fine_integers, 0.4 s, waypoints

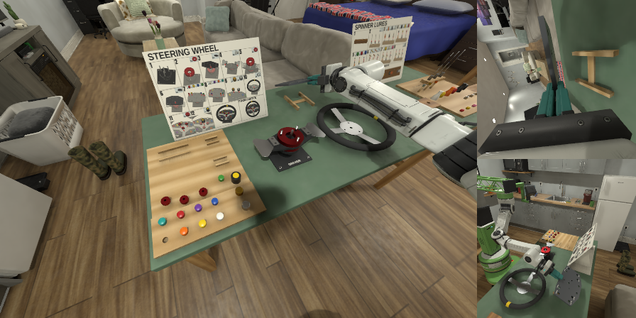R 1036 -399 118, 90 0 -44, -44 1 -90, 8. Base. Camera 512 166 443, 58 -24 -78, -39 -92 0
103571,-39881,11754,-15340,15462,-9561,787,0,0,0

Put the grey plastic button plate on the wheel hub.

95604,-37470,17367,-14415,14496,-10336,12,25,-14,3
